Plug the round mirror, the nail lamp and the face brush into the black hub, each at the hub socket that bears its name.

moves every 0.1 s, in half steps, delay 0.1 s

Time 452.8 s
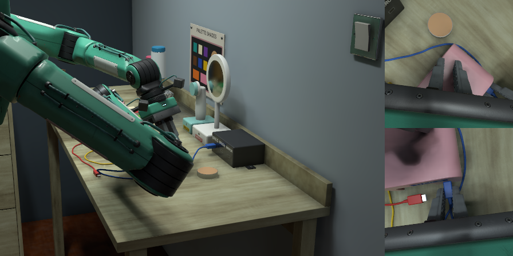C518 R473640593545587521541500409013e491601499 L496628604542585470440501420016e412576691

R517498506503502495500
R511498502502502497500
R503498499501500498500
R497498498500500500500e502496504
hold
hold
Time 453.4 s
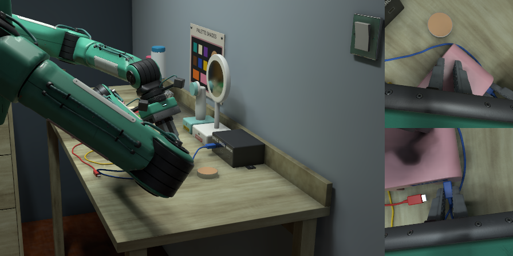C518 R473640593546587520541500409013e492601500 L496628604542586469440500420016e412576691

hold
R501500498
hold
hold
hold
R501500498
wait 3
R501500498500500500515
hold
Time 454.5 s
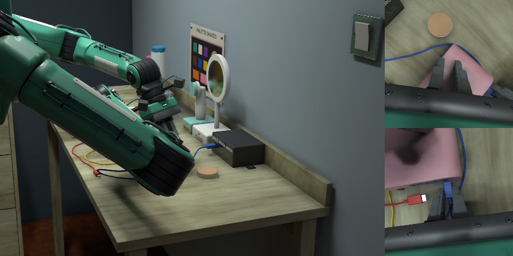C518 R473640593546587520541500409013e492600500 L496628604542585469440500420016e412576691

hold
hold
R501498498 L499542497
R492486495 L499526497
R485470490 L498504499
R491456480 L496474499
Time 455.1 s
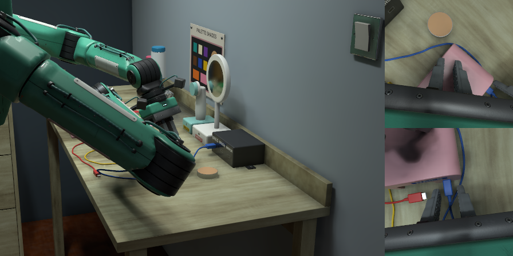C518 R472638592546587520541500409028e492600500 L496628604541586470440500420016e412576691

R502444471502500501500 L490442505503498499504
R518440462e518462457 L480432513509494497500
R530442458502498501500e519454445 L475446520517490496506
R532454466502498501500e514462449 L485472516518488498500
R524470475e509476461 L493492510517488496500
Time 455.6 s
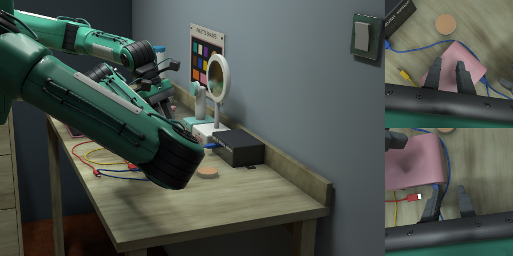C518 R476624583544587522542502409028e495593492 L492616607543588479445508417025e412569693

R512486489
R502494497
hold
hold
hold
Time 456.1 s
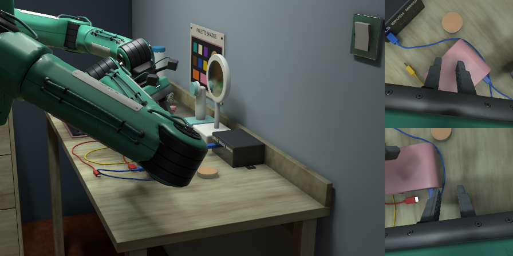C518 R479621581544587522542502409028e496590488 L492616608545588486448513415025e414567692

hold
R497502501 L498502499
R496502499 L498502499
hold
L498500499
hold
R497500501
B500502498
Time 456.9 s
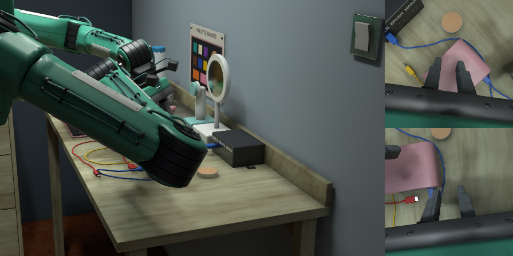C518 R478621581544587522542502409028e496590488 L492617608545588486448513415025e414568692

B499508492
B498517484
B498526476
B498535468
B497543460
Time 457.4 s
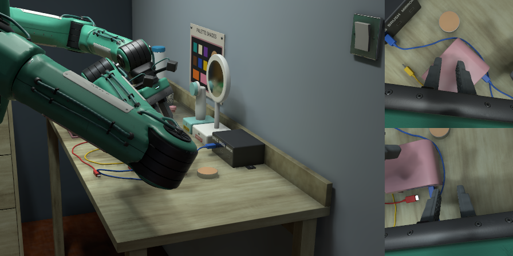C518 R476622581545587520538502408028e490590488 L491617607544588484445513418025e416568695

B496551452
B496556447
B497561442
B497566438
B497569435
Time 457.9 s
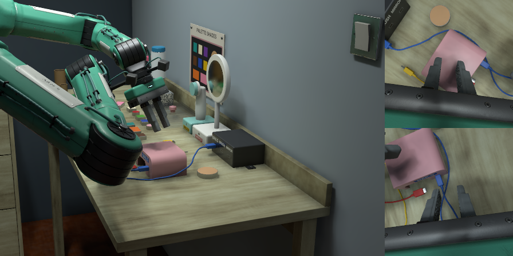C518 R466622586548587512521502402028e463590491 L485616608541588476431513429025e428568708

B496570434
B496572432
B496571433
B497568436
B497565439
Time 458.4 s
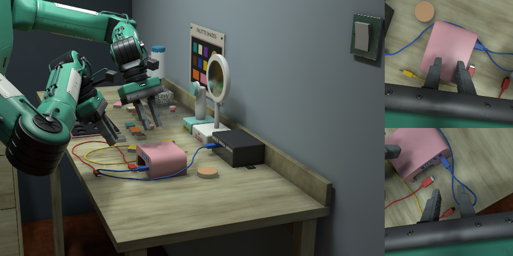C518 R455622594550587500496502400028e429590502 L479616611534588467416513448025e448568721

B497561442
B497556447
B497550453
B497543460
B497534467
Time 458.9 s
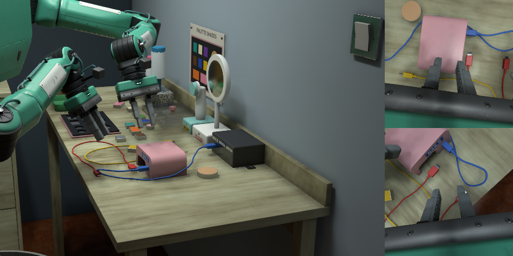C518 R447622603548587490476502403028e403590518 L474617615526588461407513466025e466568729

B498526475
B498517484
B499508493
hold
hold
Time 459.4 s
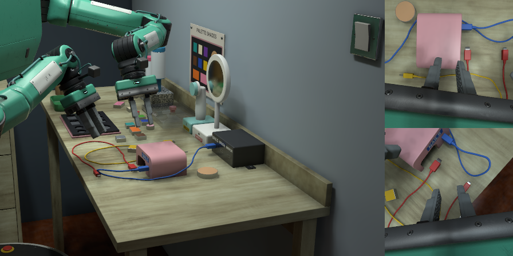C518 R445622607547587486468502405028e393590526 L473617616523588459404513474025e474568731

hold
hold
hold
R498490488 L496504499501496492503
R497482470 L493514495503492481506
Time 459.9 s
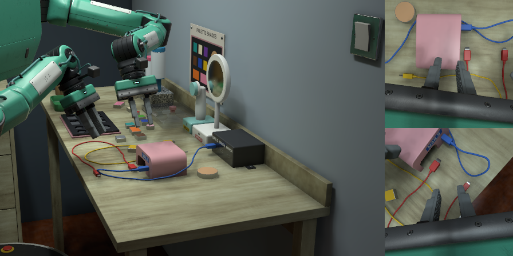C518 R445622606547587486468502405028e394590526 L472617616523588459404513474025e474568731

R495472448 L484526489505490473500
R494462434 L472532483507490470504
R494454432 L459542475506490475500
R495450438 L450548468504492479500
R496458454e465458466 L457544473503492481500
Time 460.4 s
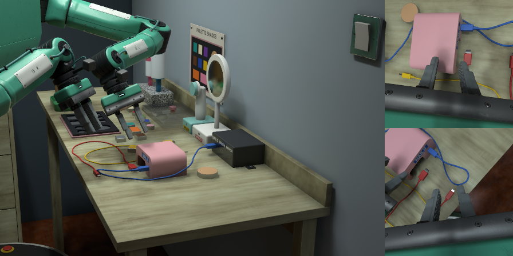C518 R444614593547587486468502405028e384583516 L467624612544583465412533467035e473573719

R497468472 L472532483503494483500
R498482490 L489516494502496489500
hold
hold
hold
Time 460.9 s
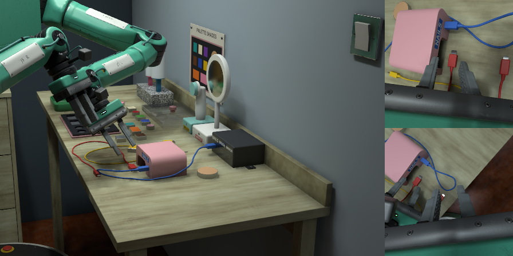C518 R443607585547587486468502405028e378576511 L461632608555578469418544464035e471579708

hold
hold
hold
R498496502 L501498504
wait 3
L504514497500500500497
